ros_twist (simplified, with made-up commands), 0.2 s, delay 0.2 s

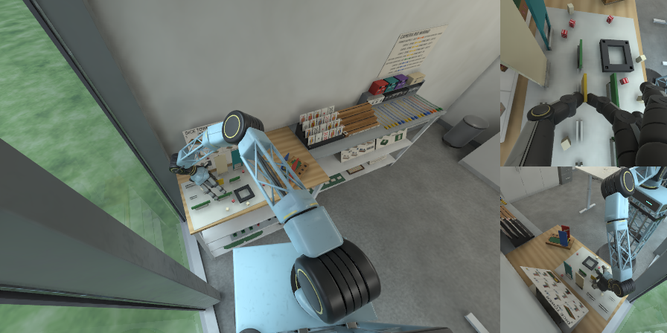R 671 346 87, 8 -56 -83, -95 -29 10, 1, tips 0 -12 176, 30 105 171, 0 12 178, -30 105 171. Camera 14 197 1087, 60 -6 -80, -10 -100 0

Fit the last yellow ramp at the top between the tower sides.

twist: {linear: {x: -0.005, y: -0.216, z: 0.078}, angular: {x: -0.05, y: 0.85, z: 0.47}}
gripper: {position: 0.000}
thumb: {thumb_x: 0.000, thumb_y: 0.000, thumb_z: 0.000}
index: {index_x: 0.000, index_y: 0.000, index_z: 0.000}
middle: {middle_x: 0.000, middle_y: 0.000, middle_z: 0.000}
ring: {ring_x: 0.000, ring_y: 0.000, ring_z: 0.000}
